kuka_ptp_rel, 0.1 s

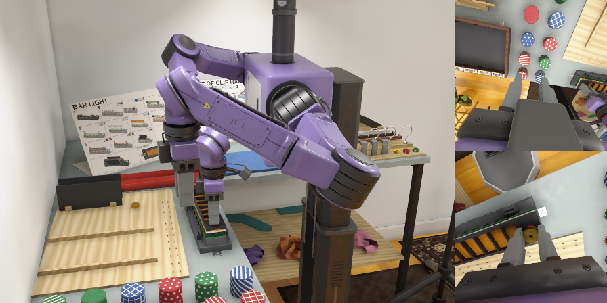R joints 112 -17 62 103 -56 -62 129, 263 131 921, 0 0 -100, 7 100 0, 25. L joints 146 101 58 124 -21 -151 97, 350 420 1133, 0 0 -100, 10 -99 0, 32. Torso joints 819. Base. Camera 378 1251 1540, -13 -93 -36, -99 14 -1

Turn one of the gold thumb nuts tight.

R: PTP_REL {A1 0.34, A2 -0.23, A3 -0.15, A4 -0.16, A5 0.70, A6 0.16, A7 2.91}
R: GRIP(20.1)
L: PTP_REL {A1 0.00, A2 -0.07, A3 0.00, A4 -0.02, A5 0.02, A6 0.03, A7 0.02}
